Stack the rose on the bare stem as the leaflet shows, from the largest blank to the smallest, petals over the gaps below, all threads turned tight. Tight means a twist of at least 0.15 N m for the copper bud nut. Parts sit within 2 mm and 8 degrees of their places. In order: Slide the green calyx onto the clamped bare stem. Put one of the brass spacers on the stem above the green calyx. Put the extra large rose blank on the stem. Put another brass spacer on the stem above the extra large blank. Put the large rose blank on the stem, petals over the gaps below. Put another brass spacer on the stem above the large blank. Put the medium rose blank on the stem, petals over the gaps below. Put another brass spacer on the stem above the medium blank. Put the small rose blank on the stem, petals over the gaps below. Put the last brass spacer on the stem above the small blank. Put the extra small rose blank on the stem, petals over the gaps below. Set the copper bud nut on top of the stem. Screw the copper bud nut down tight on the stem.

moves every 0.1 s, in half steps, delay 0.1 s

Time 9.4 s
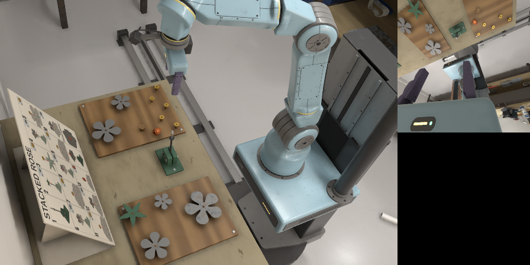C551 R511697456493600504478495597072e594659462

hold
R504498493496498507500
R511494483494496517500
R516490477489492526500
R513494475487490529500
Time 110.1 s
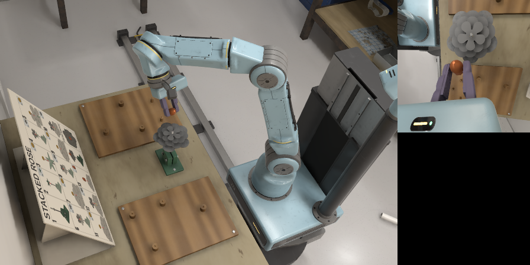C551 R514749462530585457418499442022e578701470

R505486478474548489500
R503488477473548491500
R501490476471548494500
R500492478471548496500
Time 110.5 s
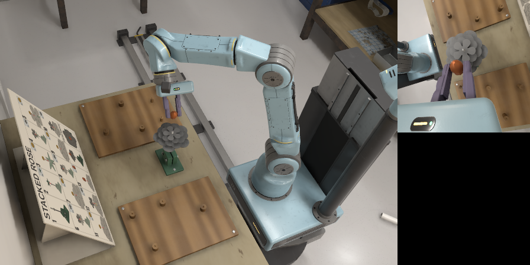C551 R515746457517571432403499475022e583699470

R500494478471548499500
R499500479472548501500
R498504481471548503500
R496508487471548508500
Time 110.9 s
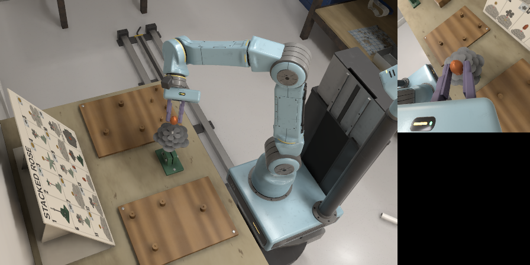C551 R515745452490554417401499512022e594696469

R496514491478540509500
R498520495486526506500
R499518497492514503500
hold
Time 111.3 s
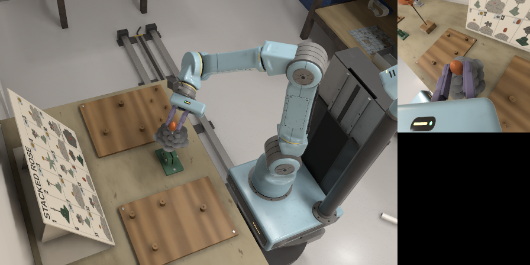C551 R514748450463538416408499540022e603695469

hold
R500500500
hold
R500502500
R500506500
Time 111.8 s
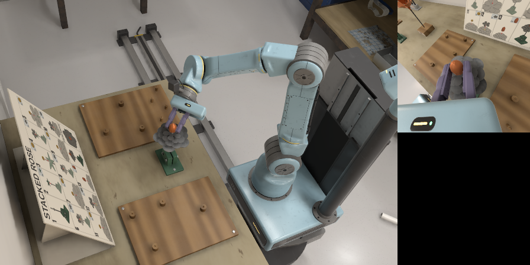C551 R514749450461537416409499542022e603695469

R500508500
R500510500
R500510500
R500510500
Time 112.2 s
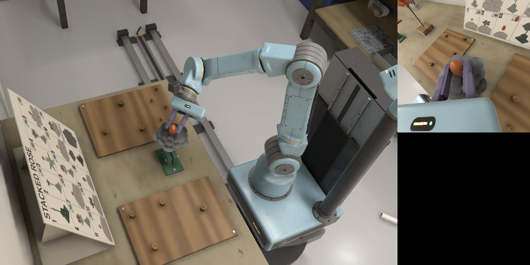C551 R514751450461537416409499542022e602695469

R500508500
hold
hold
R497506501502500501510
R497504501
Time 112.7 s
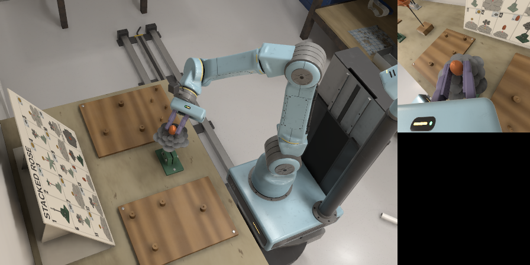C551 R514752450461537416409499542022e602695469

R497492501
R499476502501498498500
R500466500504490497500
R504460497505480498500
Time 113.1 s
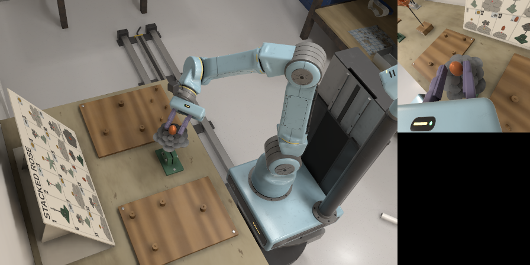C551 R513750450461537416409499542032e602695469

R508472497511464497500
R510488498515450497500
R509496500517444498500
R511496501516444499500
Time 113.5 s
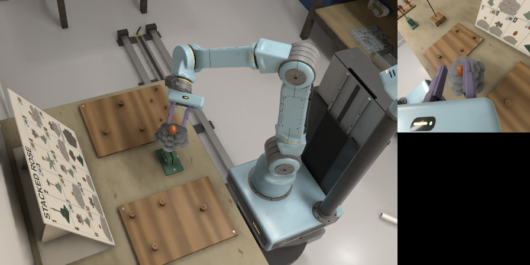C551 R515744450484545412401499517032e596696469

R511496501518444500500
R509496500517444502500
R510496503516442504500
R509498505517442506500
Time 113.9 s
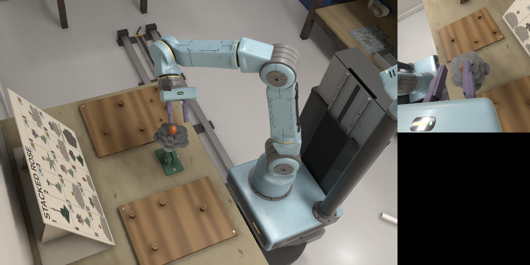C551 R517743450520557420403499475032e584699470

R509496505515444510500
R507496504514444512500
R506496505514442512500
R506496505511444513500
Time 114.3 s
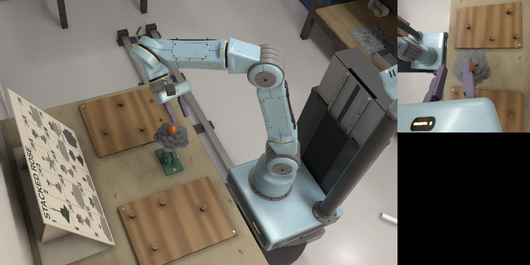C551 R519742451546567442423499437032e576702471

R506498505511444514500
R505498507510446516500
R502498505507460513500
R501498503503476506500e494504512
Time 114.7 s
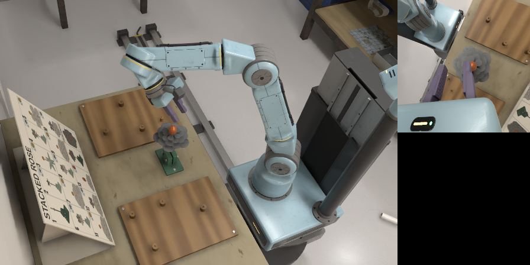C551 R520741452557577470455499411032e572703473

R502500501503484504500
R503498504502486505500e498504517
R502498501502484505500
R501500503500484504500e492506528
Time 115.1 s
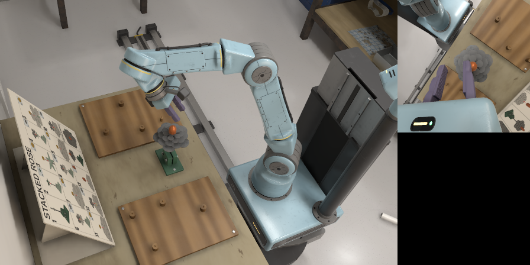C551 R521741452557580481470499405032e571704476

R500500500501486503500e486510540
R500498504502484505500e490510537
R501500503501482507500e501500503
R501500498501478507500e514490464
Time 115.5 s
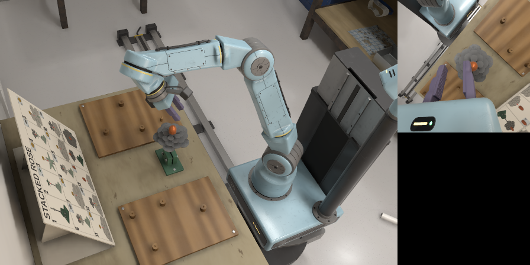C551 R520741453556582489481499402032e569706483

R501500498501476507500e518484444
R500498500501478507500e517486450
R501496503500472509500
R499496502500458513500
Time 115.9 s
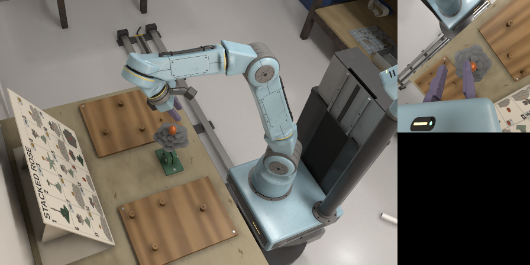C551 R521741453553585498498499400032e572703474

R502496501498448517500
R501498498495444518500
R500498500494444517500
R501500498492442516500
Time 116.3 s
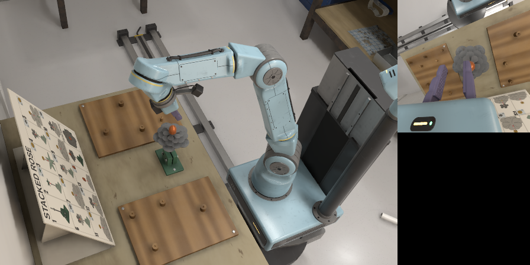C551 R521740453541590514534499406032e577701471

R501500498489442517500
R502502496487444516500
R500506496486444513500
R499506497487446511500
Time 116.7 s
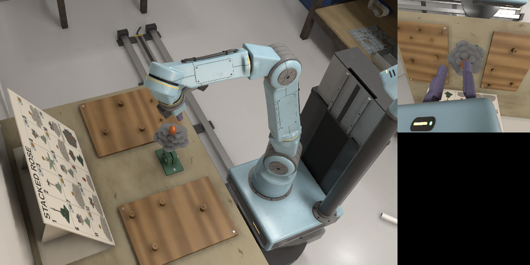C551 R521740453522595521571499429032e586698470

R499506497486444511500
R499508497484444510500
R497508496481444506500
R499508497482444504500
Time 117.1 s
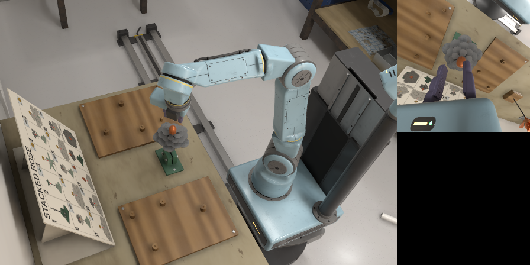C551 R521742452506598516594500465032e595696468

R500506496482444504500
R500506496481444502500
R499506497485456499500
R500504500491478500500
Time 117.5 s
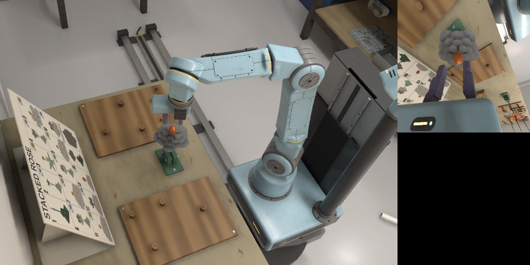C551 R520743451500600504600500507032e600695466

hold
hold
hold
R500524500
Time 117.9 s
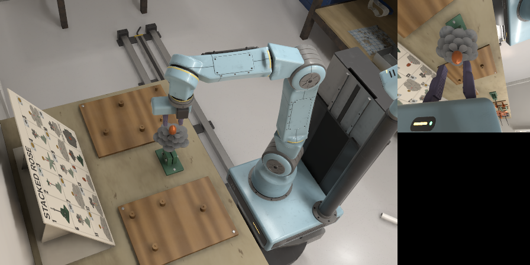C551 R520744451500600500599500517032e600695466

R499546497
R496544498
R496528498
R498514499
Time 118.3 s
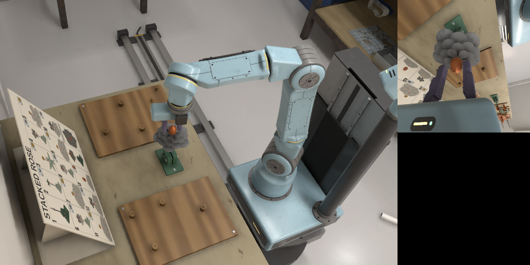C551 R520751451500600500599500517032e600695467

hold
hold
R500500500500500500480
hold
hold
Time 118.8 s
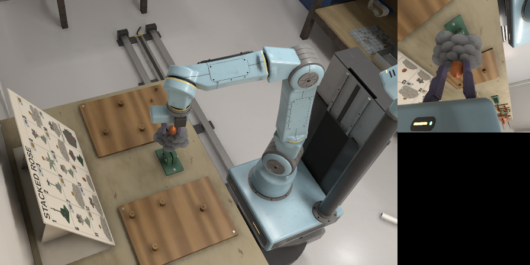C551 R520753451500600500599500517032e599695467

hold
hold
hold
R500500500500506500500
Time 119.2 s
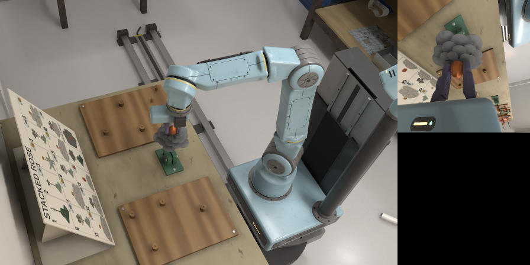C551 R520753451500600500599500517022e599695467

R500498496501540498500
R499498493501576498500
R497498492500592500500
R496498491503598499500
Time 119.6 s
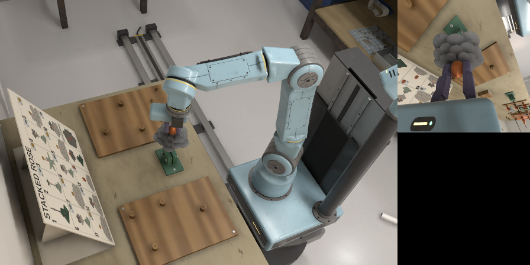C551 R520753450500600500599500489022e599695467

R495498493503596499500
R493498492500596500500
R492498494500596500500
R491498495502598501500
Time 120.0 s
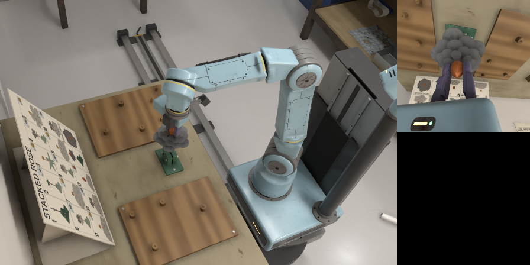C551 R519753448500600500567500426022e597696467

R490498497502598501500
R489498499503598499500
R488498501501600498500
R489498503502598501500
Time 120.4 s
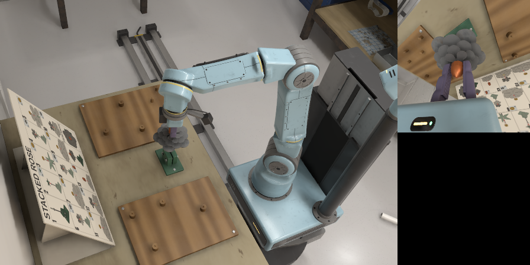C551 R517753447500600500499500400022e595696467

R490498506502598501500e492502507
R490498506503602499500
R491498509503602499500
R493498510503600499500
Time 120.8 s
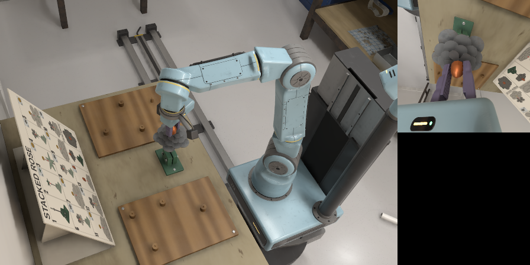C551 R515753448500600500438500421022e593696468

R494498511502598501500
R496498512502600501500
R499498511503602499500
R501500512501602498500
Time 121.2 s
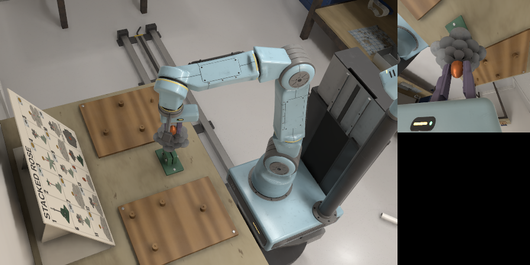C551 R514753450500600500400500494022e593696467

R503500511501602498500
R506500510503604499500
R507500508503602499500
R508500506500602500500
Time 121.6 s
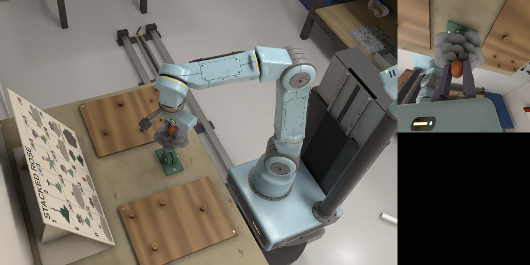C551 R515753452500600500424500565022e594696467

R509500505500602500500
R510500503503604499500
R508500502503580499500
R504500500500538500500
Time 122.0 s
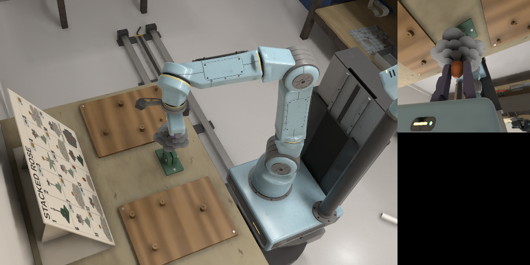C551 R516753453500600500490500600022e596696466

hold
hold
R501500503500500500510
R500500504500492500507
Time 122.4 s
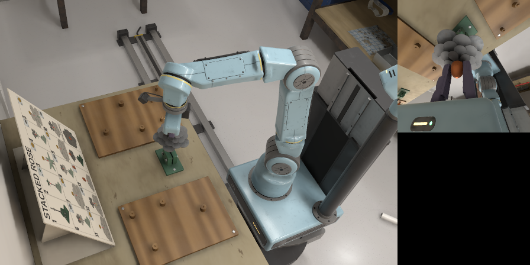C551 R517753453500600500507500600022e597696466

R495500504500458500500
R490500502500422500500
R488500496500402500500
R489500494498398499500e486504509
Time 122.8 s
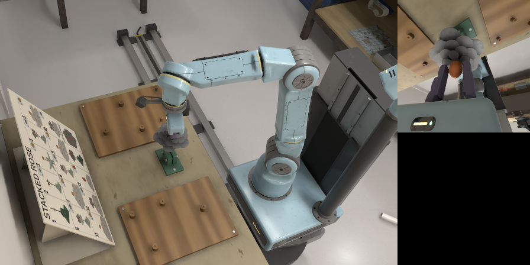C551 R516753453500600500477500597029e596696466

R490500493498396499500e486504511
R490500493497398501500
R493500487499394502500
R495500488500396500500
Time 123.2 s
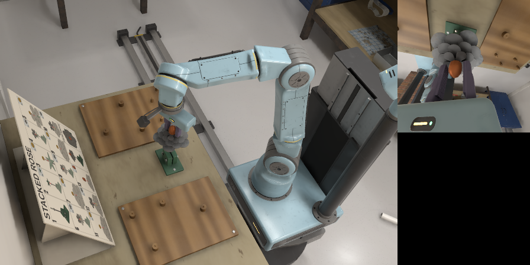C551 R514753452500600500416500554029e593697468

R499500488500398500500
R502500488498396499500
R504498488498396499500
R504500488498398499500
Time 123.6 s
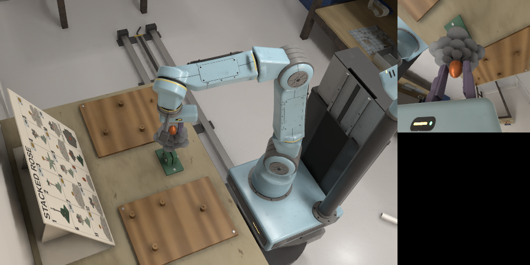C551 R514753449500600500402500479029e592697468

R507500490499396502500
R508500493499400502500
R510498494500400500500
R511500497498404499500
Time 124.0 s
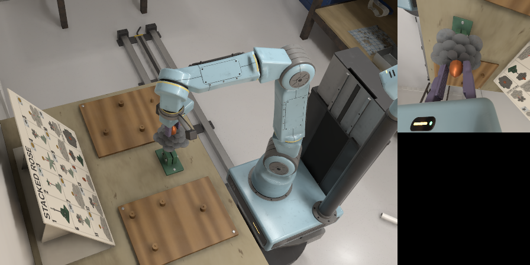C551 R515753447500600500445500417029e593696467

R513500497498402499500
R512500499499404502500
R511500501499402502500
R512500504500406500500
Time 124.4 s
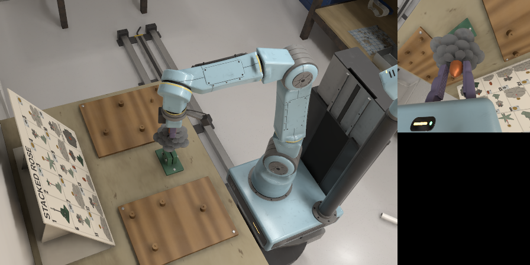C551 R517753447500600500514500401029e596696467

R510500507500406500500
R510500507498406499500
R507500508498406499500
R504500509499408502500
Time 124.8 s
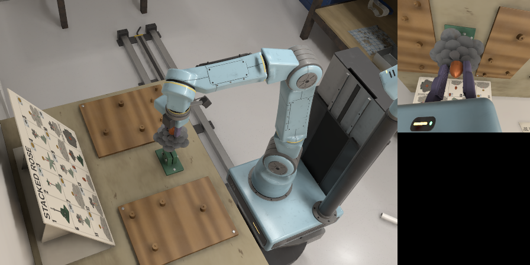C551 R520753448501600500576500435029e598696466

R503498511499404502500
R501500512497406501500
R498500512498408499500
R499500511500406500500
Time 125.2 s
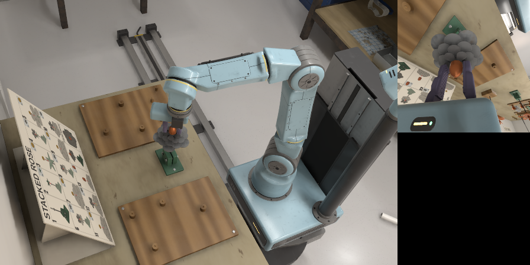C551 R520753450500600500600500499029e599695466

R495500509499404502500
R492500507497404501500e492500512
R491500504498416499500
R494500503500448500500
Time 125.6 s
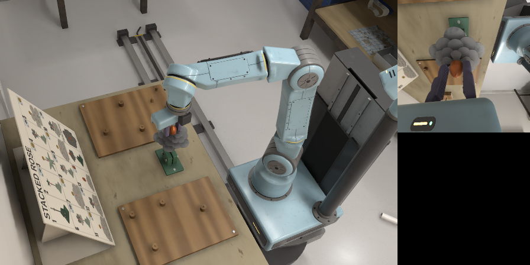C551 R519753452500600500576500565029e599695467

hold
hold
R500500500500500500483
hold
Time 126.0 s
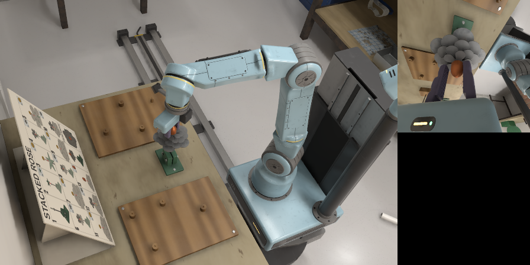C551 R518753452500600500559500580029e598696468

hold
hold
hold
hold
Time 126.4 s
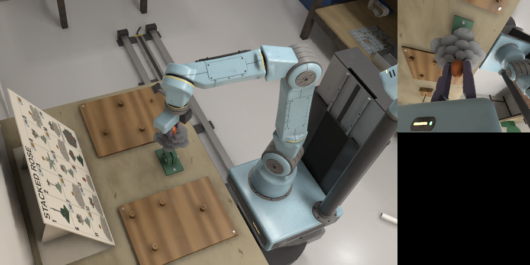C551 R518753452500600500559500581022e598696468

R502500501500502500500
R503500499500530500500
R505500496500568500500
R506502492501592498500
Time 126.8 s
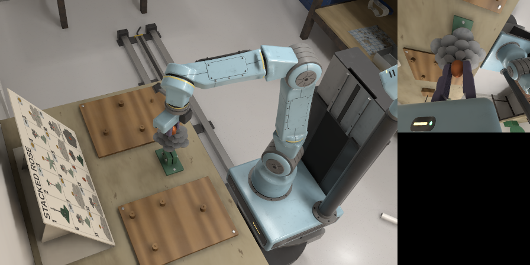C551 R519753452500600500566500575022e598696468

R505502491501598498500
R503502490503598499500
R500502491503598499500
R498502490501598498500
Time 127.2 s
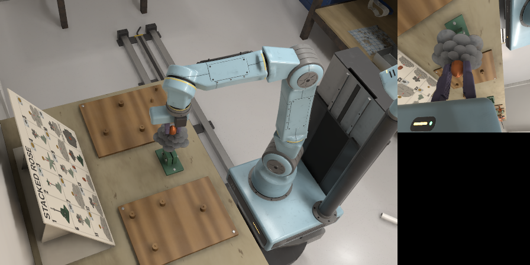C551 R520753450500600500599500514022e599695467

R497502492500594500500
R496502491500594500500
R495502493501594498500
R493502492501598498500
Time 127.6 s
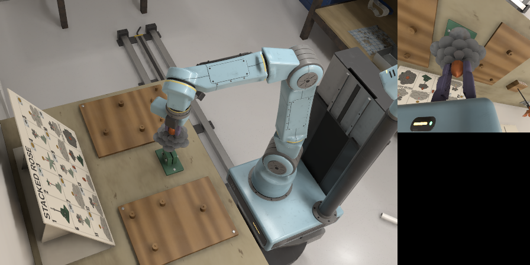C551 R519753449500600500584500446022e598695467

R492502494501598498500
R491502495503596499500
R490502497503598499500
R489502499500600500500
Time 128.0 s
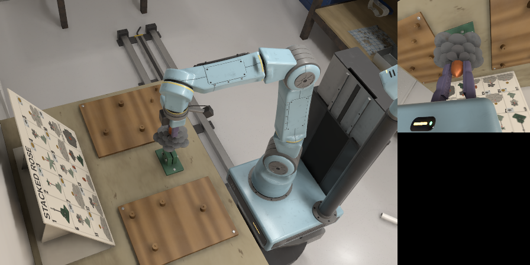C551 R518753447500600500527500404022e596696467

R490502502500598500500e489502508
R490502502502598501500
R491502504503598499500
R492502507501600498500
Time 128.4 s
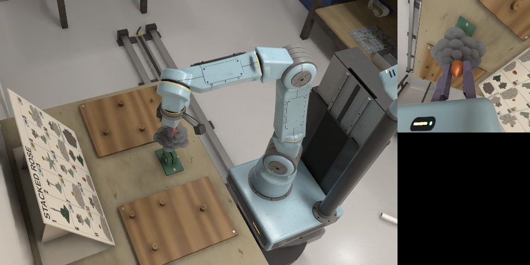C551 R516753447500600500454500411022e594696468

R494502508500604500500
R495502509500604500500
R497502510501602498500
R499502511503602499500
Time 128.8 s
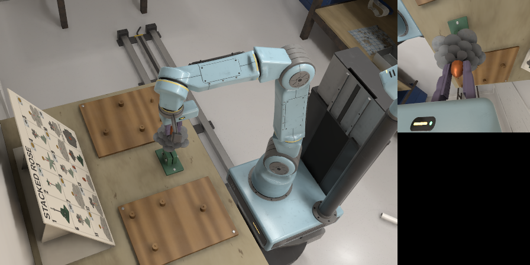C551 R514753449500600500405500468021e593696467

R500502509503600499500
R502502510501600498500
R504502509500602500500
R505502507502602501500
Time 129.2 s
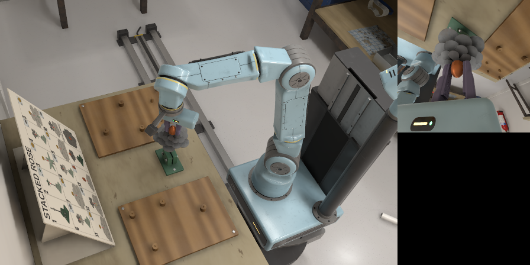C551 R514753451500600500409500542022e594696467

R508502506503602499500
R509502505503604499500
R510502503502600501500
R509502500502598501500
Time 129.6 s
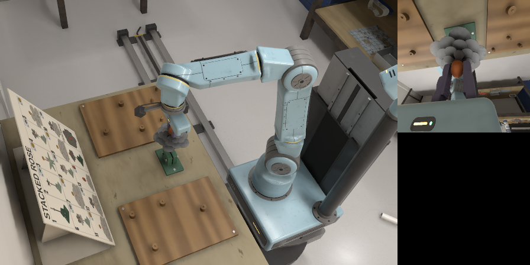C551 R516753453500600500464500593022e595696466

R507502499500568500500
R503502499500528500500
hold
hold
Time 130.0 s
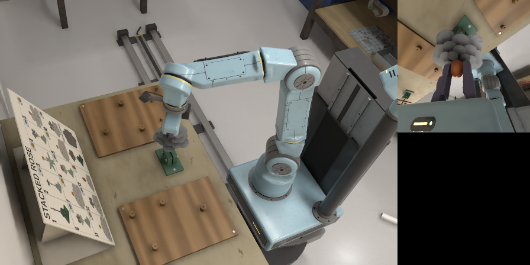C551 R517753453500600500513500599021e597696466

R501502503500500500510
R500502504500492500508
R495502504500458500500
R491500500500422500500
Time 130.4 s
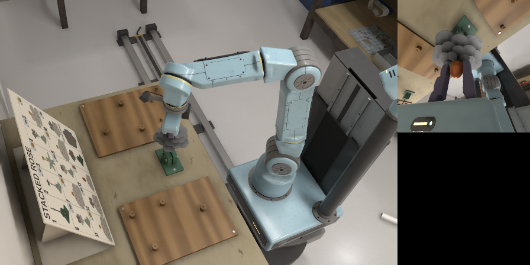C551 R517753453500600500512500599029e597696466

R488500496500402500500
R488500496498400499500e486504511
R489500494498400499500
R492498494497398501500
